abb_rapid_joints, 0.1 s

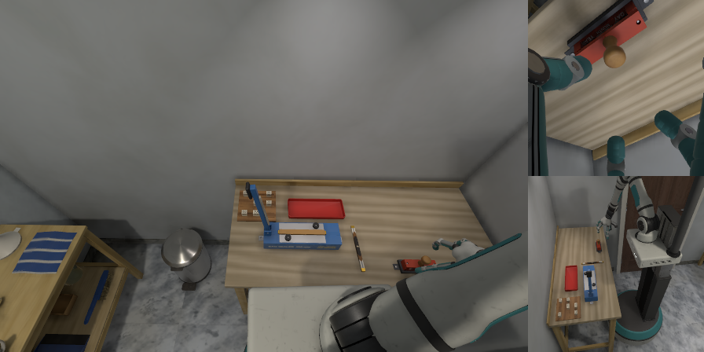R joints 72 39 117 -127 -24 61, 294 -439 193, 36 -3 -93, 93 -2 36, 74, tips 0 -45 146, 109 -35 133, 27 36 146, -27 36 146, -109 -35 132. Torso joints 863. Base. Camera 16 182 1004, 63 -1 -78, -2 -100 0
MoveAbsJ [71.6,39.0,116.9,-126.8,-24.5,61.0], vmax, fine, tool0;
g_MoveTo 74.0;
Set_thumb [0.0,-44.9,146.4];
Set_index [108.9,-35.3,132.8];
Set_middle [26.6,36.3,146.4];
Set_ring [-26.5,36.5,146.4];
Set_little [-109.4,-35.4,132.3];
Set_torso [863.2];
Set_base [0.0,0.0,0.0];

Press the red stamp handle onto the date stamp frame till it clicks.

MoveAbsJ [71.8,37.8,117.2,-128.4,-25.2,62.6], vmax, fine, tool0;
g_MoveTo 74.9;
Set_thumb [0.0,-45.0,146.4];
Set_index [111.9,-36.2,129.9];
Set_middle [26.9,36.4,146.3];
Set_ring [-26.7,36.9,146.3];
Set_little [-112.8,-36.2,128.9];
